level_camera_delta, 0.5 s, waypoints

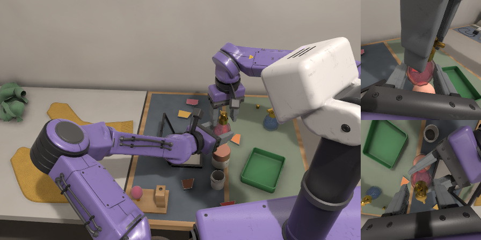R 121 699 742, -1 100 0, -95 -1 -30, 54. L 119 750 740, 68 33 65, 69 0 -72, 55. Base. Camera 876, -1 69 73, 100 1 0

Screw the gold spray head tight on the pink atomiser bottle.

R500500500500516500446 L500499500500500500490 B500500500
